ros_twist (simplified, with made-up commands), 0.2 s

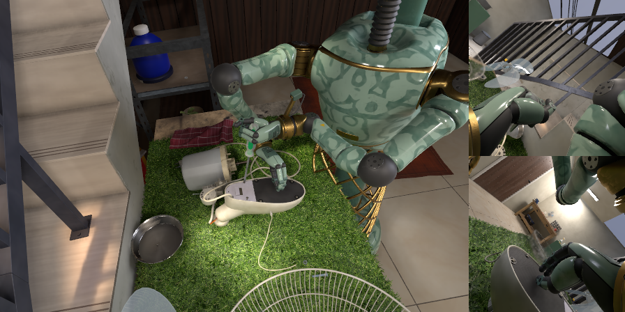R 287 -112 101, 36 36 -86, 37 79 48, 6, tips 13 31 103, 18 50 105, 4 50 105. L 317 -225 300, 26 -95 15, -96 -26 2, 0, tips 30 -57 88, 15 -31 53, 4 -31 51. Camera 730 143 740, -52 -48 -71, -60 79 -10

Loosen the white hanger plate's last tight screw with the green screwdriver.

right_twist: {linear: {x: 0.000, y: 0.000, z: 0.000}, angular: {x: 0.00, y: 0.00, z: 0.00}}
right_gripper: {position: 0.029}
right_thumb: {thumb_x: 0.000, thumb_y: 0.000, thumb_z: 0.000}
right_index: {index_x: 0.000, index_y: 0.000, index_z: 0.000}
right_middle: {middle_x: 0.000, middle_y: 0.000, middle_z: 0.000}
left_twist: {linear: {x: -0.077, y: 0.007, z: -0.006}, angular: {x: 0.14, y: -0.24, z: -1.44}}
left_gripper: {position: 0.000}
left_thumb: {thumb_x: 0.000, thumb_y: 0.000, thumb_z: 0.000}
left_index: {index_x: 0.000, index_y: 0.000, index_z: 0.000}
left_middle: {middle_x: 0.000, middle_y: 0.000, middle_z: 0.000}
